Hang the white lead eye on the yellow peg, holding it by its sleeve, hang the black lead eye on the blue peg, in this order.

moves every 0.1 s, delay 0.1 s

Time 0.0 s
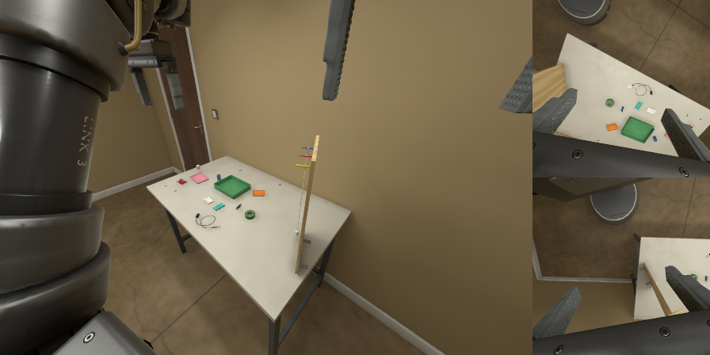C531 R527505288500600500411500545110e569470238 L434520369500600500411500545110e456478311 E527531

hold
B500500502
B500500508
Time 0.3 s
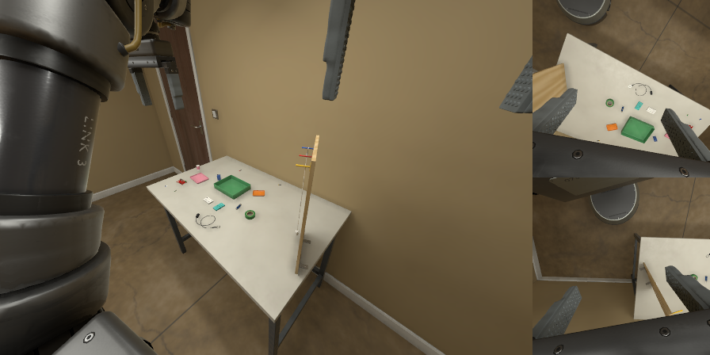C531 R527505288500600500411500545110e569470238 L434520369500600500411500545110e456478311 E527531

B500500517
B500500527
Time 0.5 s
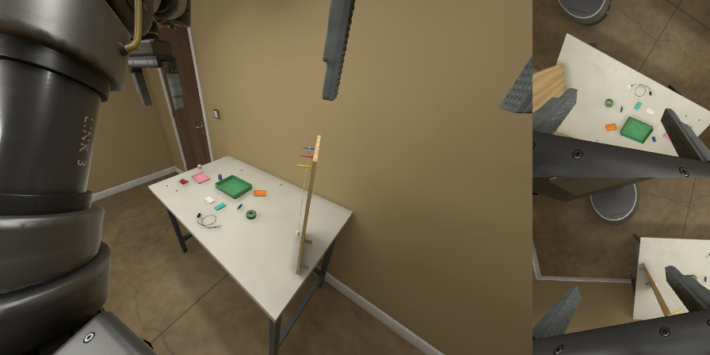C531 R527505288500600500411500545110e569470238 L434520369500600500411500545110e456478311 E527531

L498500500 B500500535
L497500500 B500500542
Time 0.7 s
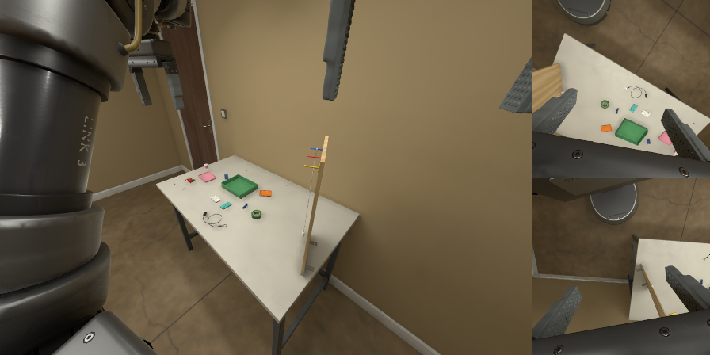C531 R527505289500600500411500545110e569470238 L434520369500600500411500545110e456478311 E527531

R498500500 B500500550
L499500499 B500500558
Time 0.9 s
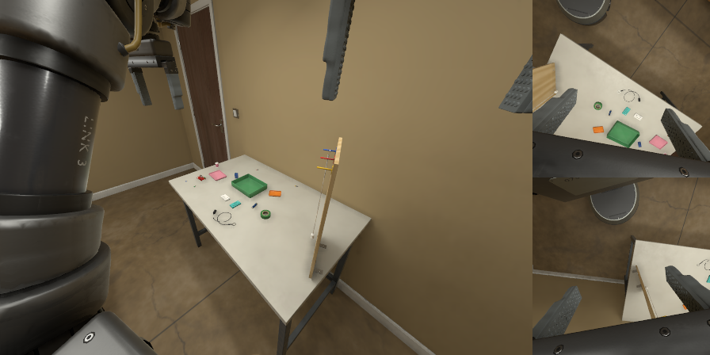C531 R527505289500600500411500545110e569470237 L434520369500600500411500545110e456478311 E527531

L499500499 B500500564
B500500569
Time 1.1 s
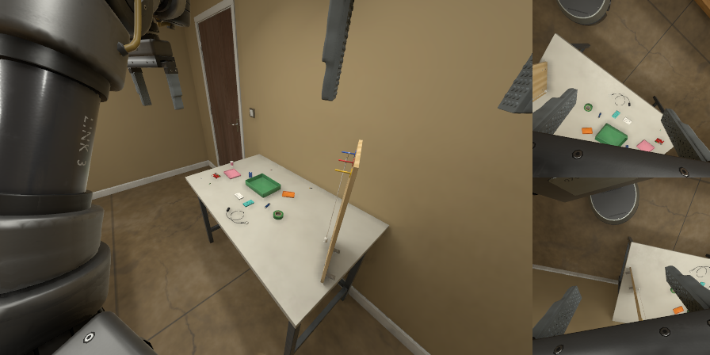C531 R527505289500600500411500545110e569470238 L433520369500600500411500545110e456478311 E527531

L498500499 B500500574
B500500579
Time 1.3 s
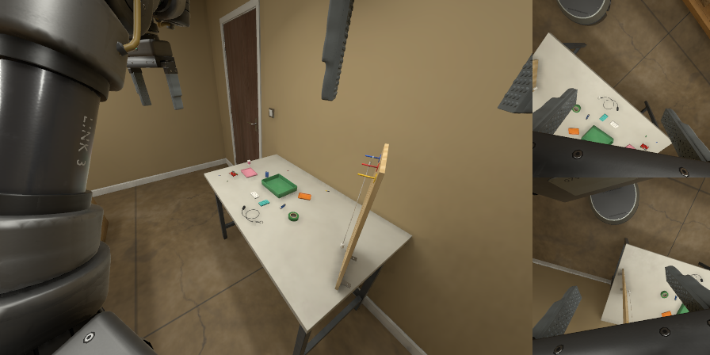C531 R527505289500600500411500545110e569470238 L433520369500600500411500545110e456478311 E527531

B500500582
B500500585
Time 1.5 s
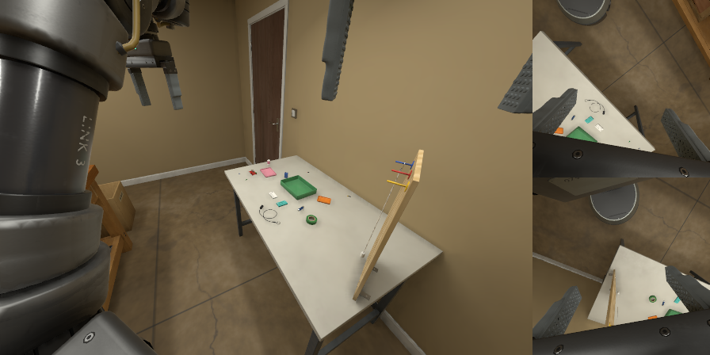C531 R527505289500600500411500545110e569470237 L433520369500600500411500545110e455477311 E527531

B500500587
B500500588
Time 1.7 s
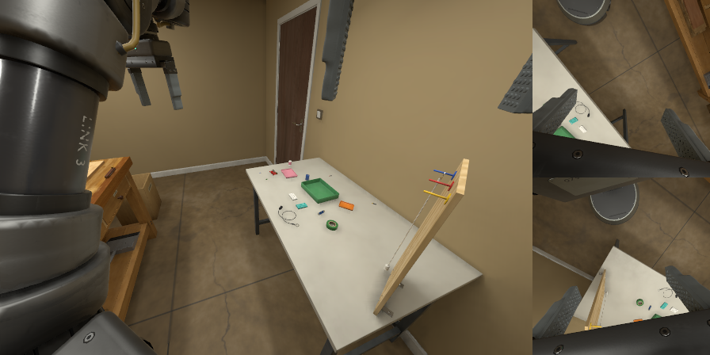C531 R527505289500600500411500545110e569470237 L433520369500600500411500545110e455477311 E527531

B500500587
B500500586
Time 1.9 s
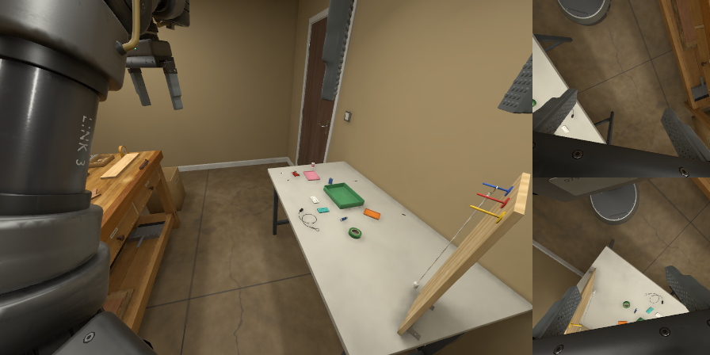C531 R527505289500600500411500545110e569470237 L433520369500600500411500545110e456477311 E527531

L500499499 B500500584
B500500582
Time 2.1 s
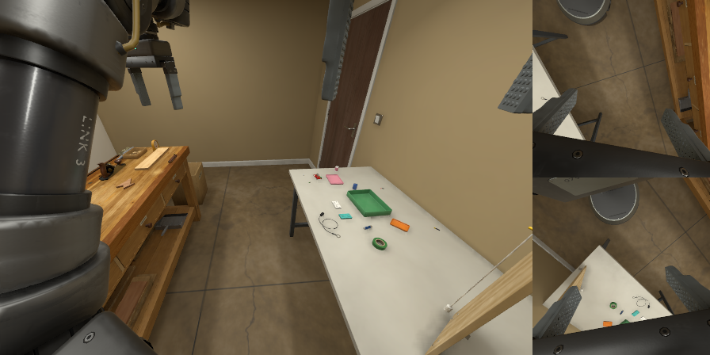C531 R527505289500600500411500545110e569470237 L433520369500600500411500545110e456477311 E527531

B500500578
B500500573
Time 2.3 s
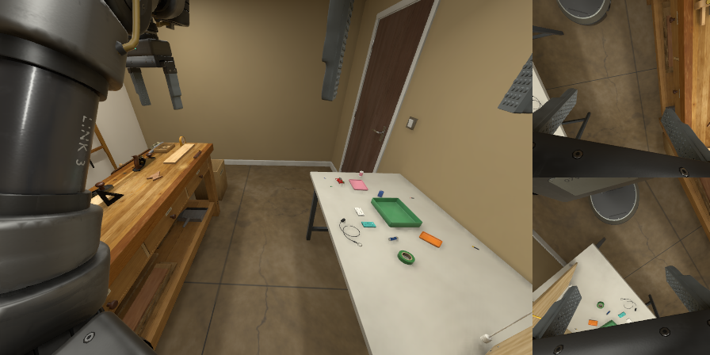C531 R527505289500600500411500545110e569470237 L433520369500600500411500545110e456477311 E527531

B500500567
B500500562
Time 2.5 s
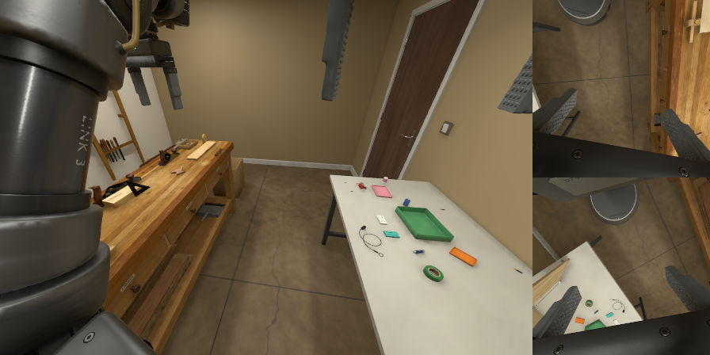C531 R527505289500600500411500545110e569470237 L433520369500600500411500545110e456477311 E527531

B500500555
L502500500 B500500548
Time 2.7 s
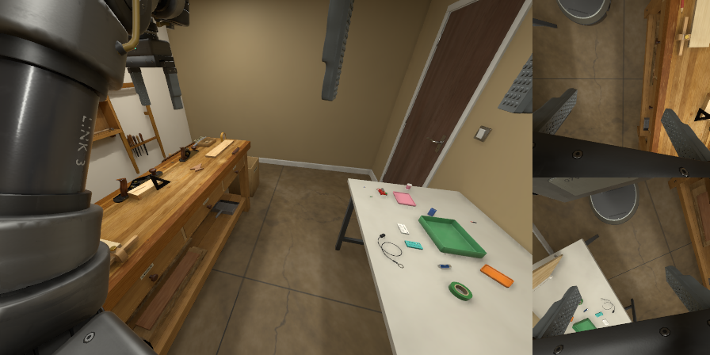C531 R527505289500600500411500545110e569470238 L433520369500600500411500545110e456477311 E527531

B500500541
B500500532
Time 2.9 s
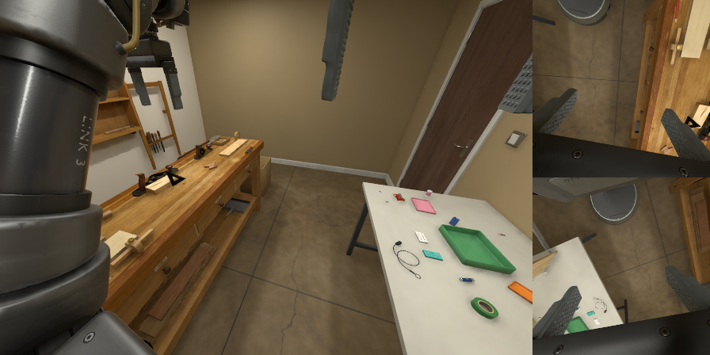C531 R527505289500600500411500545110e569470238 L433520369500600500411500545110e456478311 E527531

B500500523
L502499500 B500500515
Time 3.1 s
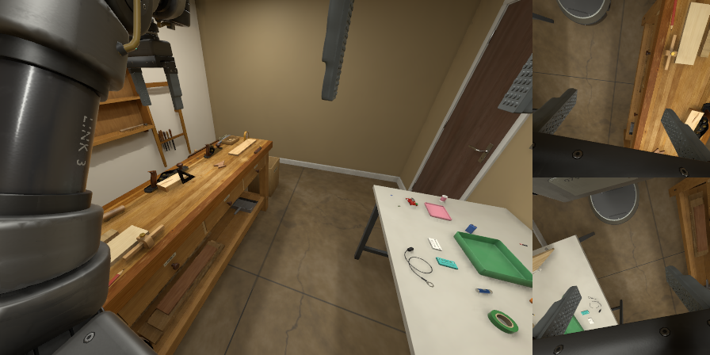C531 R527505289500600500411500545110e569470238 L434520369500600500411500545110e456478311 E527531

R502500499 L503499500
B505500501
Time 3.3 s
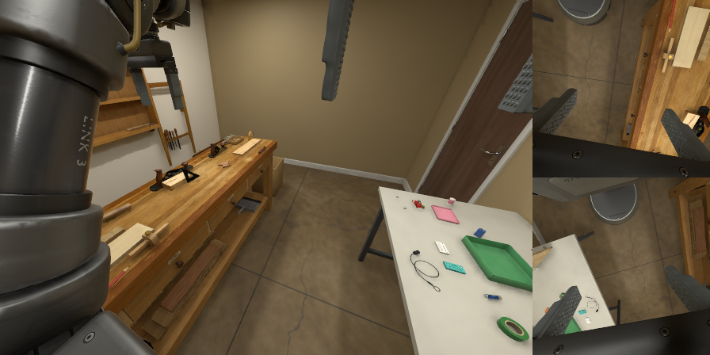C531 R527505288500600500411500545110e569470238 L434520369500600500411500545110e456478311 E527531

B515500499
B526500499
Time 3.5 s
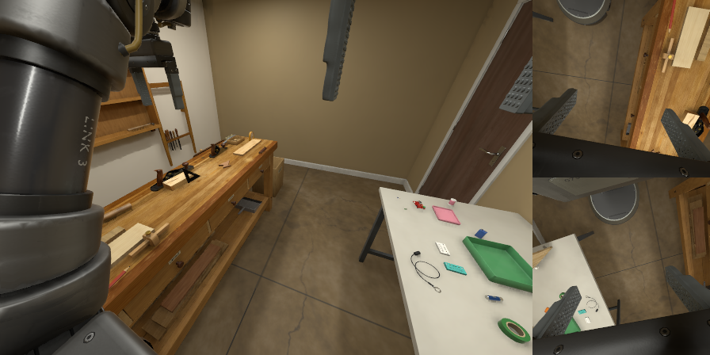C531 R527505288500600500411500545110e570470239 L434519369500600500411500545110e457478312 E527531

B536500500
B546500500
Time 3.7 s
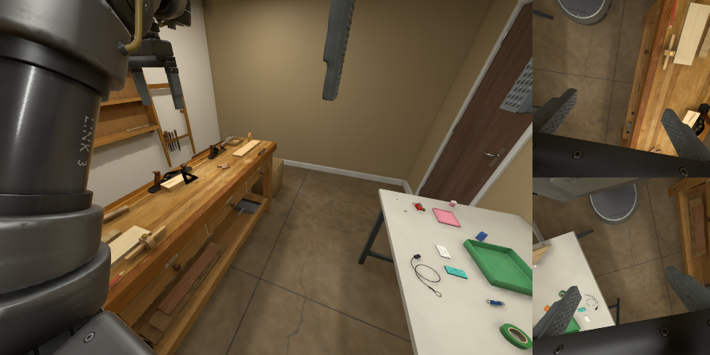C531 R527505288500600501411500545110e569470239 L434519369500600500411500545110e457478312 E527531

B554500500
L501501502 B561500499
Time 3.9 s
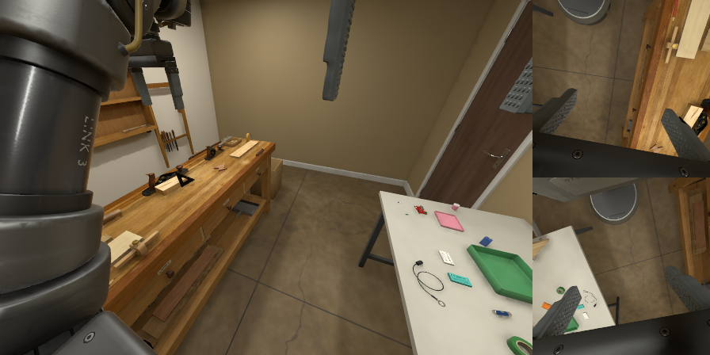C531 R527505288500600500411500545110e569470238 L434520369500600500411500545110e456478311 E527531

B566500500
B570500500
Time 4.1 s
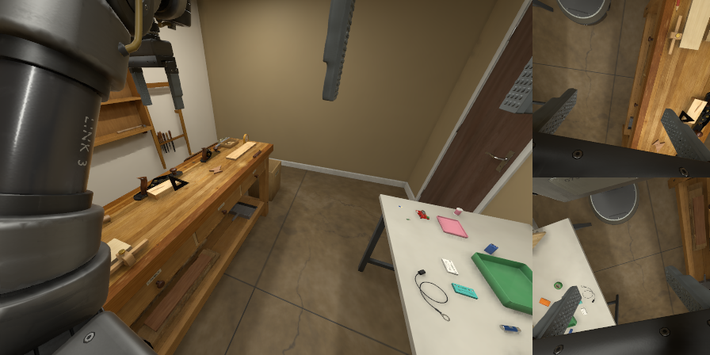C531 R527505288500600500411500545110e569470238 L434520369500600500411500545110e456478311 E527531

R501500501 B572500500
B571500500
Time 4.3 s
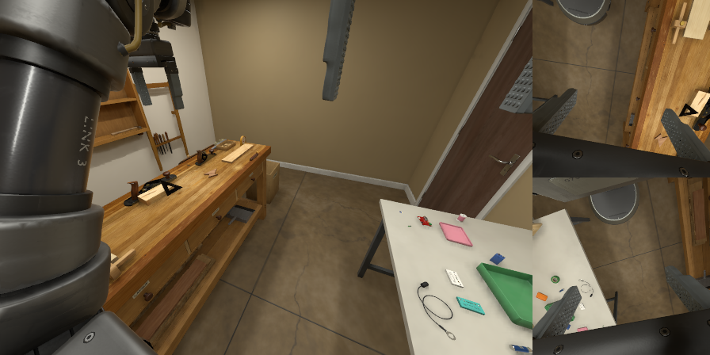C531 R527505288500600500411500545110e569470238 L434520369500600500411500545110e456478311 E527531

B569500500
B564500500
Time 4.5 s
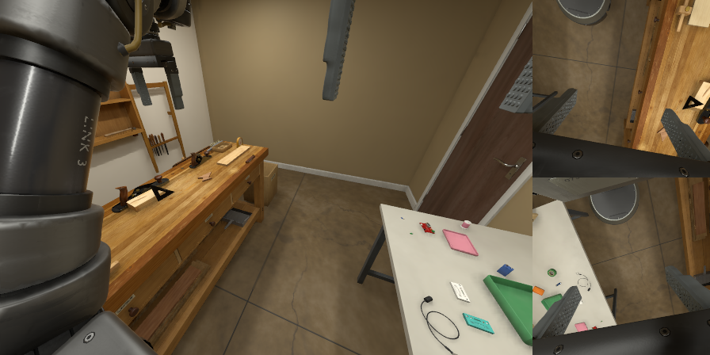C531 R527505288500600500411500545110e569470237 L434520369500600500411500545110e456478310 E527531

B559500500
B553500500
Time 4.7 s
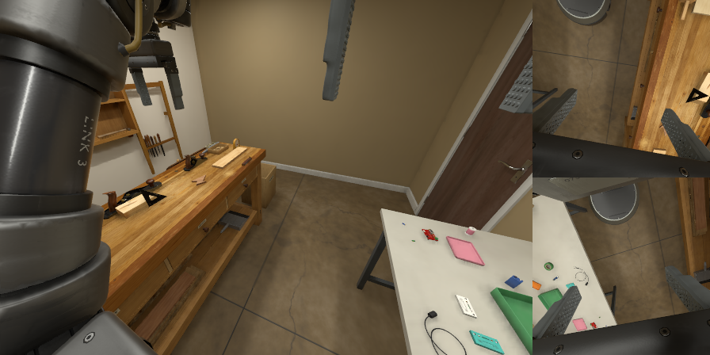C531 R527505288500600500411500545110e569470237 L434520369500600500411500545110e456478310 E527531

B544500500
B534500500
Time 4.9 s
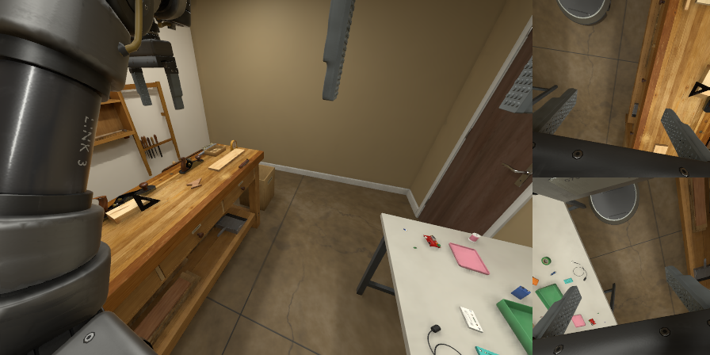C531 R527505288500600500411500545110e569470237 L434520369500600500411500545110e456478310 E527531

B523500500
B512500500
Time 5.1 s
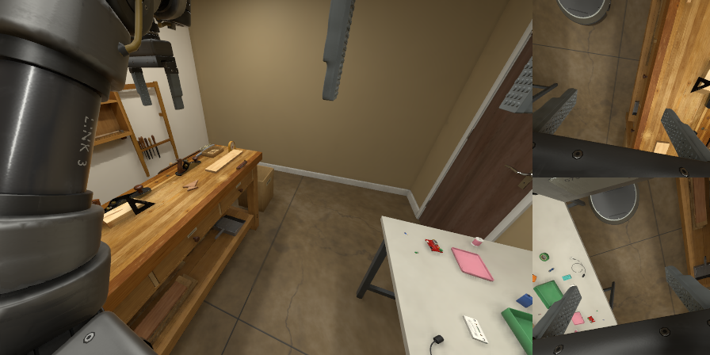C532 R527506288500600500411500545110e568470236 L434520369500600499411500545110e455478310 E527531

B504500498
B501500492
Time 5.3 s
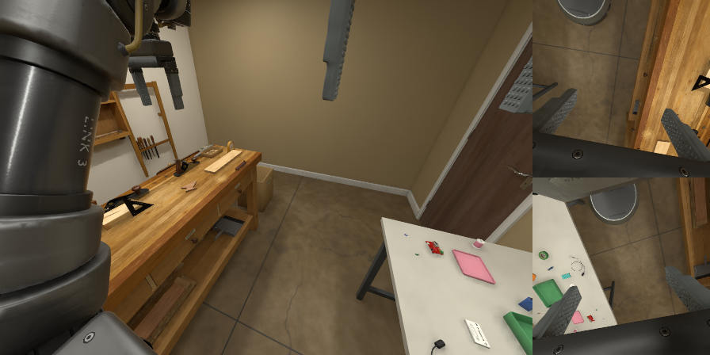C531 R528505288500600500411500545110e569470237 L434520369500600499411500545110e456478310 E527531

B501500483
B502500474
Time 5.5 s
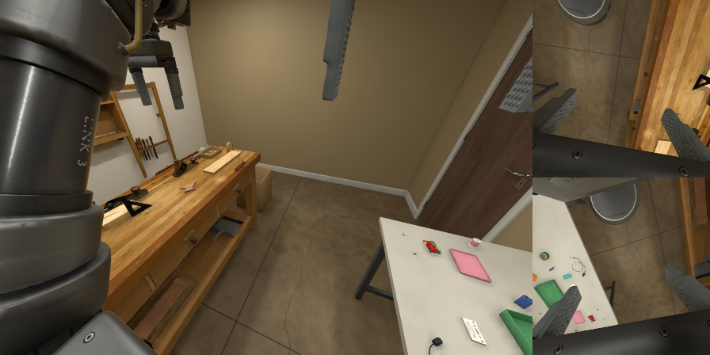C531 R527505288500600500411500545110e570470238 L434520369500600500411500545110e457478312 E527531

L504501504 B503500466
L504501503 B503500458
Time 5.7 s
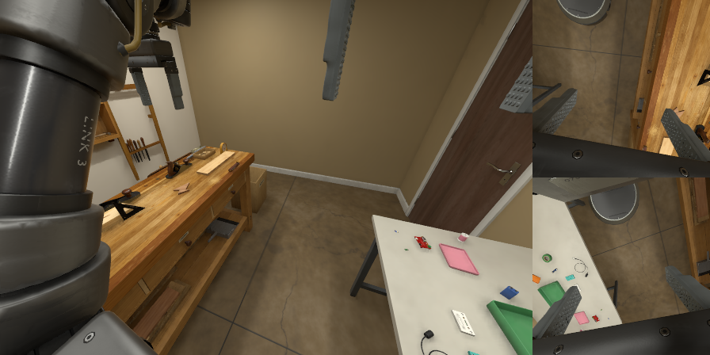C531 R528505288500600500411500545110e569470238 L434520369500600500411500545110e457478311 E527531

L503500501 B504500450
R501499497 B505500443
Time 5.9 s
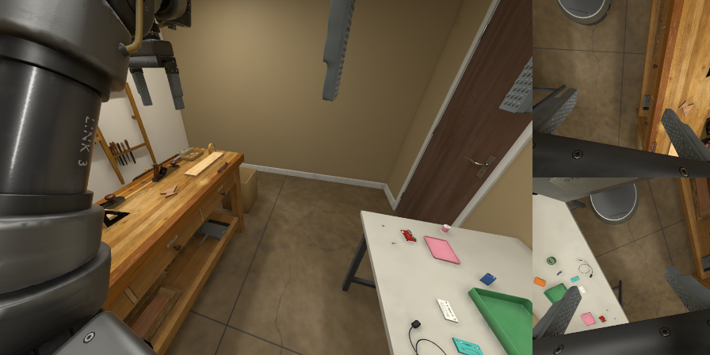C531 R528505289500600500411500545110e569470237 L434520369500600500411500545110e456478310 E527531

B506500437
B506499432
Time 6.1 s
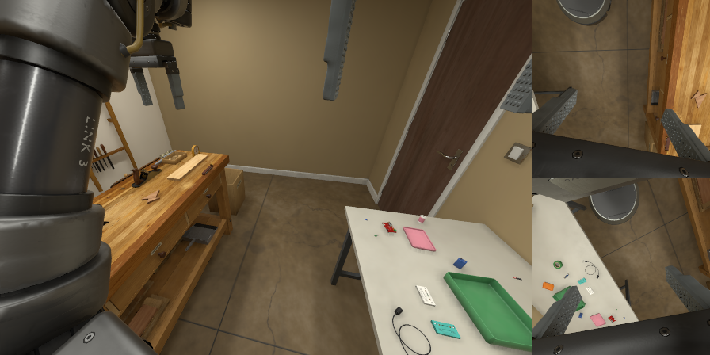C531 R528505288500600500411500545110e570470238 L434520369500600500411500545110e457478311 E527531

L502500501 B506499427
B507499422
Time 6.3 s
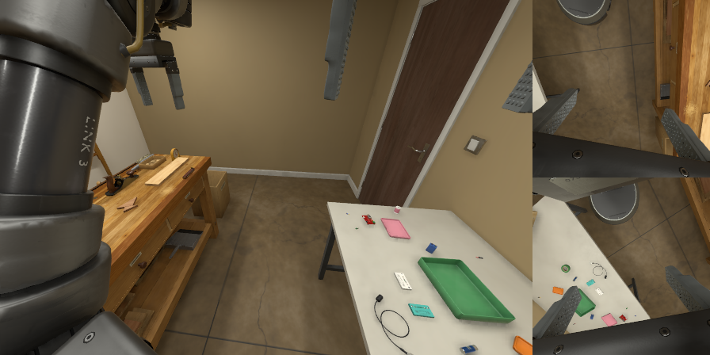C531 R528505288500600500411500545110e569470237 L434520369500600500411500545110e457478311 E527531

B507499418
B508499416
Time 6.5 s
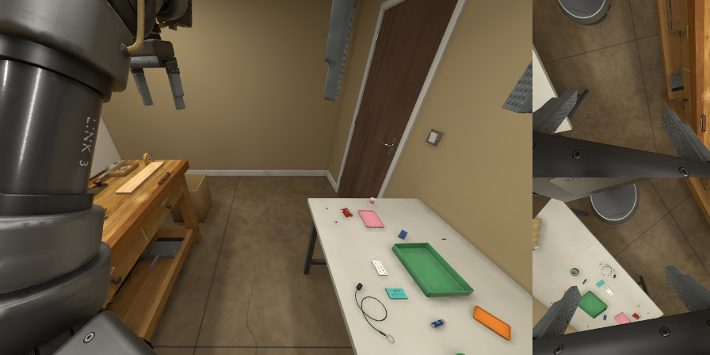C531 R528505288500600500411500545110e569470237 L434520370500600500411500545110e457478311 E527531

B508499415
L501499498 B508499414
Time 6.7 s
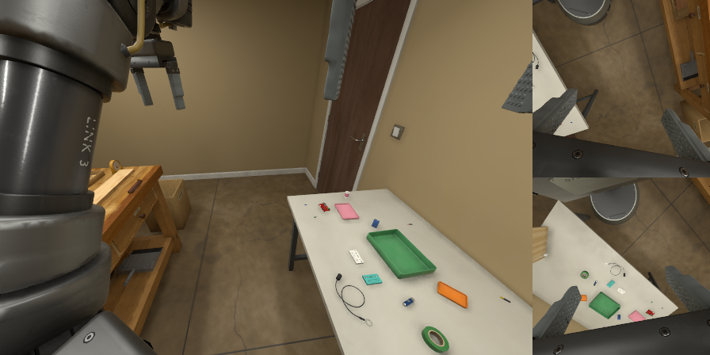C531 R528505288500600500411500545110e569470237 L434520370500600500411500545110e457478311 E527531

B507499413
B507499413
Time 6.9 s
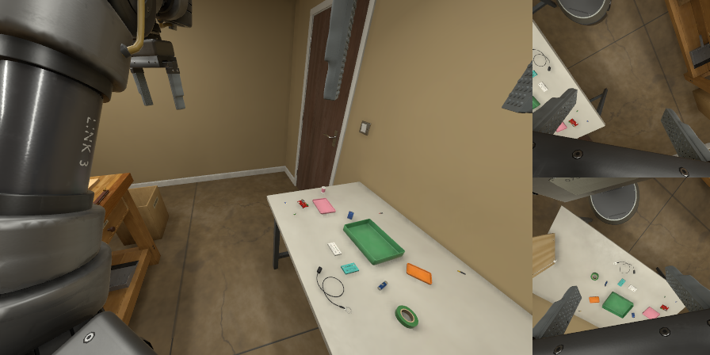C531 R528505288500600500411500545110e569470237 L434520369500600500411500545110e456478311 E527531

B507499416
B508499419
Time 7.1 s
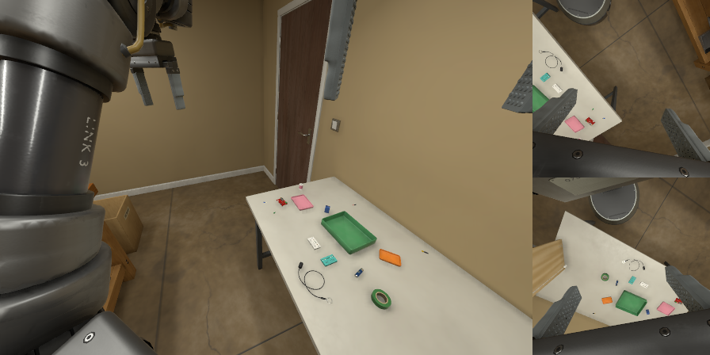C531 R528505288500600500411500545110e569470237 L434520369500600500411500545110e457478311 E527531

B507499422
B507499425
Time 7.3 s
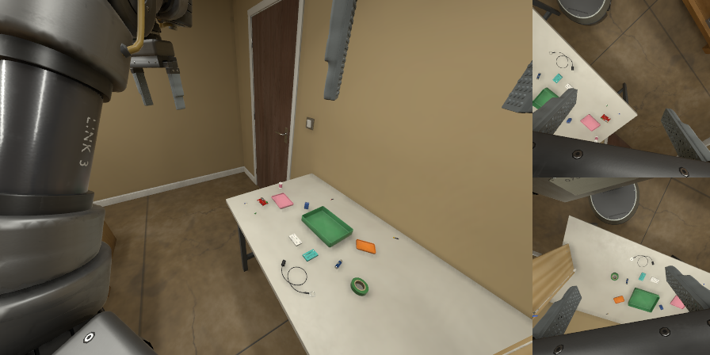C531 R528505288500600500411500545110e569470237 L434520369500600500411500545110e456478311 E527531

B506499431
B506499436
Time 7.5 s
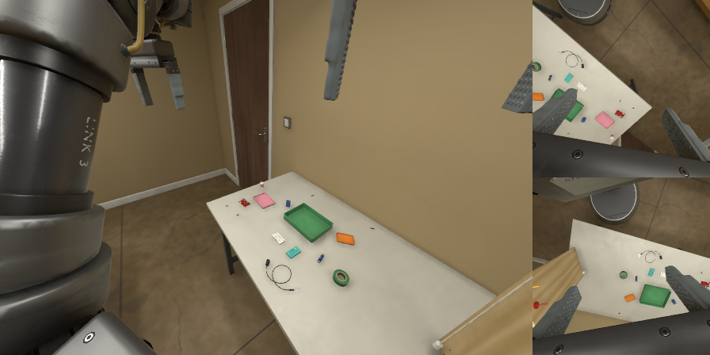C531 R528505288500600500411500545110e569470237 L434520369500600500411500545110e456478311 E527531

B505499443
B504499449
